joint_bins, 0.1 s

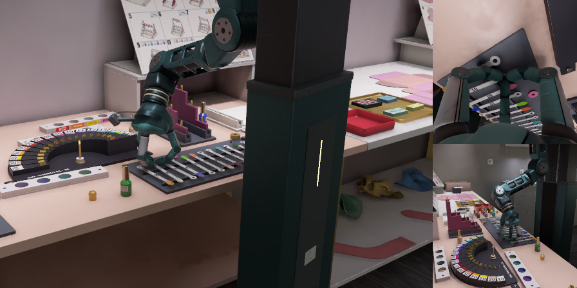R joints 7 -13 82 36 -89 59, 249 43 14, 0 0 -100, 30 -95 0, 10, tips 0 -13 136, 11 7 136, -12 7 136. Torso joints 835. Base. Camera -716 1043 564, 58 -75 -33, -78 -62 4

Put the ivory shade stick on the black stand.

128 127 131 128 126 129 0 128 128 128 128 128 128 128 128 128 128 128 128 128
